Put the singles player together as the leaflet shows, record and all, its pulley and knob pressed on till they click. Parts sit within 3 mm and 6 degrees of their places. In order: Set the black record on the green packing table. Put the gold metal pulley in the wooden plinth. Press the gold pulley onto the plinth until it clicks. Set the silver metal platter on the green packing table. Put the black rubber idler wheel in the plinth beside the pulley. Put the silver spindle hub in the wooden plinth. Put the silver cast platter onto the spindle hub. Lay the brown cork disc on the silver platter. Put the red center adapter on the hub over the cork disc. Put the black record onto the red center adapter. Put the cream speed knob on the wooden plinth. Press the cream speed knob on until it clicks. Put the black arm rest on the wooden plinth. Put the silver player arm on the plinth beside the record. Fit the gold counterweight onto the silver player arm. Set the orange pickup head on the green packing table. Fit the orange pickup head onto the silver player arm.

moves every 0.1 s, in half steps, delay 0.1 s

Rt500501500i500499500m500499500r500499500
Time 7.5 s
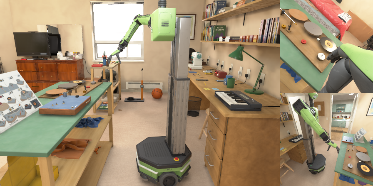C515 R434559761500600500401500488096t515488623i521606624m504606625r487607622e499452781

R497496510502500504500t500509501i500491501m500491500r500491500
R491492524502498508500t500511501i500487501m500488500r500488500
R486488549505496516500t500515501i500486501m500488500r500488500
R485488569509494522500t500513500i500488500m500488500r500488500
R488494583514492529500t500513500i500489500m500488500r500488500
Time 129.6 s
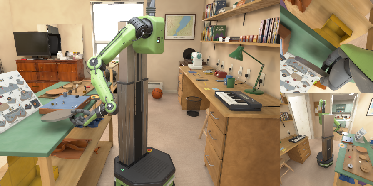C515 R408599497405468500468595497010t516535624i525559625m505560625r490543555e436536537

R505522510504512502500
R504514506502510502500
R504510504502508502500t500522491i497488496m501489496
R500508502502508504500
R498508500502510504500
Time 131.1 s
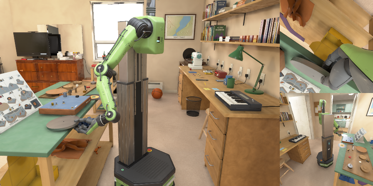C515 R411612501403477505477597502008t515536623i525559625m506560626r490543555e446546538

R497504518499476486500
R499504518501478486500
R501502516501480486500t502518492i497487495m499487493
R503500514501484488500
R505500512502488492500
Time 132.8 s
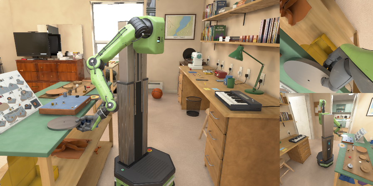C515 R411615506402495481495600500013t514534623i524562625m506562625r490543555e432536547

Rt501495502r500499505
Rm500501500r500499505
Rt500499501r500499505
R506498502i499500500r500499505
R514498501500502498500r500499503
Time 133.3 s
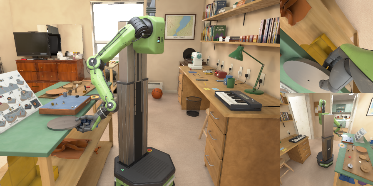C515 R411615506402495481495600500026t515527624i524567625m506568625r490541563e432536547

R524496503500504498500
R534492504
R538484504
R534474504
R524460501498496502500
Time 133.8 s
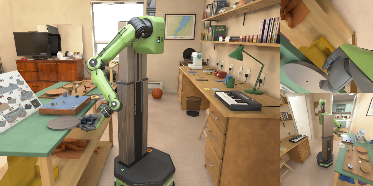C515 R418613507402496483496600500026t515526624i523567625m506568625r490540566e433538547

R514446495496492502500
R508430494496486504500
R510416497496480504500
R514410503498476504500
R518414507500478504500
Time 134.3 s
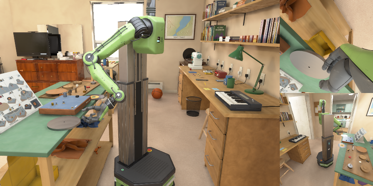C515 R422598506404493472494600496026t515526624i523567625m506568625r490540566e427528544

R521426511502480502500
R519440513502484502500
R515456511502488500500
R510470507502494500500
R506482506502496502500
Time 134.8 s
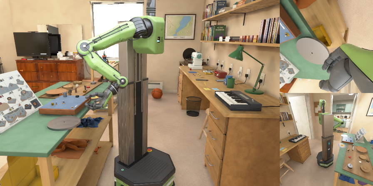C515 R427581508411492456493600495026t515526624i523567625m506568625r490540566e421512537

hold
hold
R502500500
hold
Rt500499500i500502500m500499499
Rt500491501i499512502m499491494
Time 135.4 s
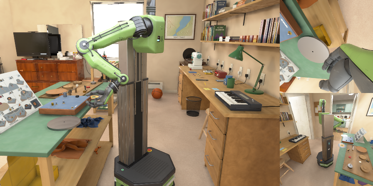C515 R428579509411492455493600497026t515526624i523567625m506568625r490540566e421511537

Rt500477502i497525502m499481478
Rt500468500i496532499m499479463
Rt501471497i495526496m499488461
Rt501482496m501495472
Ri495506498m501499488
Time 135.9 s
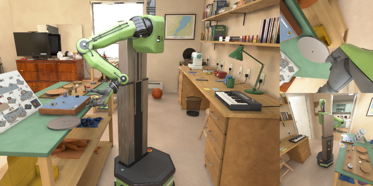C515 R428579509411492455493600497061t515496625i520600626m505545589r490540566e421511537

Rm501499494
Rt500499500
R500500498498500498500t500512502i500488502
R503504488490502495500t500518502
R507506474481504489500i500488501
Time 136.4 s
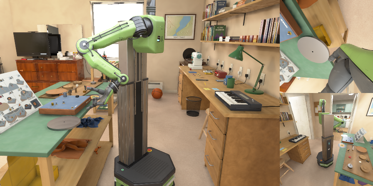C515 R428579509411492455494600496069t515490623i515603625m506544574r490540566e421510537

R512510457473506483500t500511500i500489500
R515512445465508480500t500511500i500489500
R521512435459510474500t500506500i500489500
R524510429456510468500t500505500i500491500
R526510425454510464500t500503500i500496500
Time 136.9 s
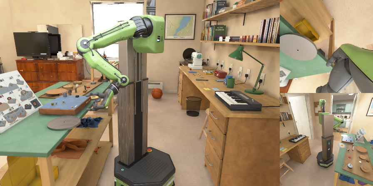C515 R431581497407496463508595471037t515512625i515583626m506544574r490540566e424509530

R528508422456510464500i500497500
R532504420458510462500t500503500
R536502418458510462500t500500499i500497500
R538498418460510460500t500508499i500490499m500500499r500500499
R540494418462510458500t500501500i500500499m500499500r500500501
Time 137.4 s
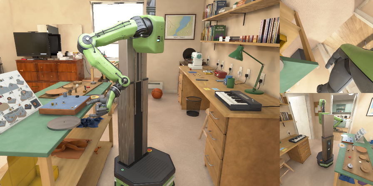C515 R439584477406514470531570436030t515515624i515577626m506544574r490540566e429505518

R542490418464510456500i500502500
R546486418466510456500m500500501r500500501
R548482417468510454500t500499500
R548478419470508455500
R544478430474508459500
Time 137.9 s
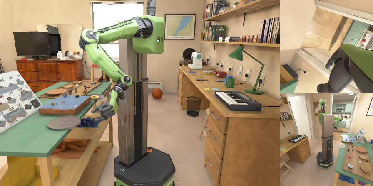C515 R451583456414541470543530415029t515517624i515577626m506543574r490540566e435499508

R541478440476506465500
R534480450482504471500
R526482461487502477500
R519488473489502483500
R513492483493502490500
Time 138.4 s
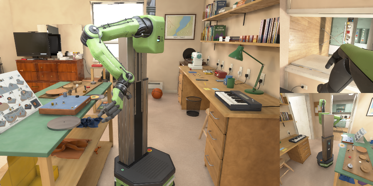C515 R461578441427559466543501410029t515517624i515577626m506544575r490540566e439494502

hold
R502498498498500498500
R500498500
hold
hold
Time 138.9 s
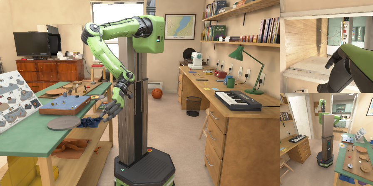C515 R463577438430562464542496410029t515517624i515577626m506544575r490540566e441493501

hold
hold
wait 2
B500500498
B500500489
B500500473
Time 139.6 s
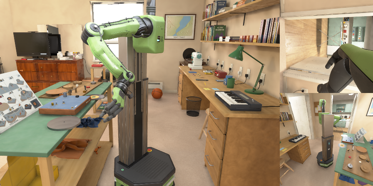C515 R462577438430562464542496410029t515517624i515577626m506544575r490540566e440493501

R496502502 B500500456
R494502502 B500500442
B500500432
R498500500 B500500428
B500500428
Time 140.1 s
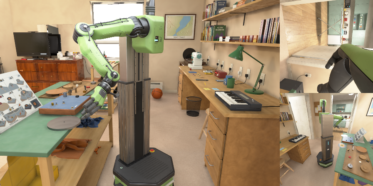C515 R435577448425562476527496404029t515517624i515577626m506544575r490540566e424492513

B500500434
B500500442
B500500456
R504500500 B500500472
B500500488
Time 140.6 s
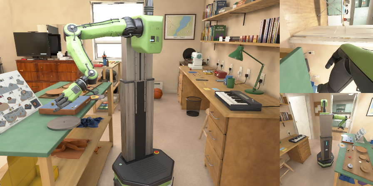C515 R401577469422562493505496400029t515517624i515577626m506544575r490540566e405492534

R506498498 B497500493
B493500488
B489500477
R496500504 B485500466
R496500504 B480501457
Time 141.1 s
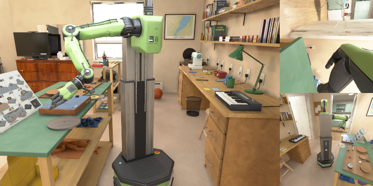C515 R393577476421562498500496400029t515517624i515577626m506544575r490540566e400493543

B476501449
B472501442
R500498502 B469502435
B466502428
R498500504 B464503423
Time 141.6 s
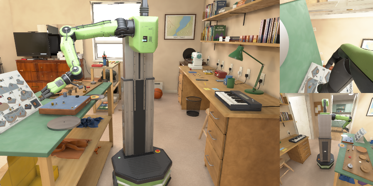C515 R365577513422562513481496402029t515517624i515577626m506544575r490540566e385492576

B463503420
B461503418
B460503418
B460503415
B461503415
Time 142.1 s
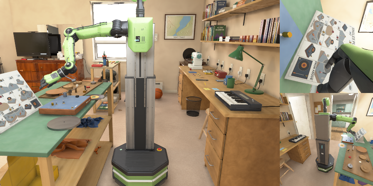C515 R337578577429562534453496412029t515517624i515577626m506544575r490540566e374492631

B461503418
B462503421
B464503424
B467503429
B469502436
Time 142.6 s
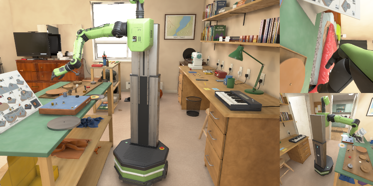C515 R328577648443562554430496429029t515517624i515577626m506544575r490540566e379492689

B473502444
B476502451
B480501458
R500500496 B484501468
B489501476
